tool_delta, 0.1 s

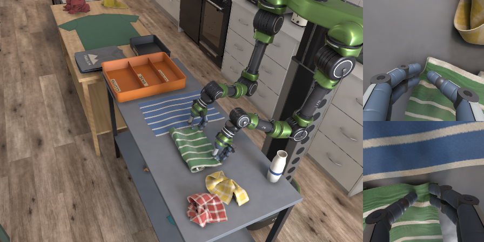R 141 1059 1182, 0 100 0, 94 0 34, 18, tips 0 -19 146, 12 16 147, -12 17 147. L 245 1058 964, 0 100 0, -85 0 -52, 10, tips 0 14 145, 12 -13 146, -12 -13 146. Base. Camera 1083, 4 65 76, 100 -5 0

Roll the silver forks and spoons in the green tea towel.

R500503500500500500505t500498500i500503500m500503500 L500497500500500500512t500505500i500495500m500496500 B500500500
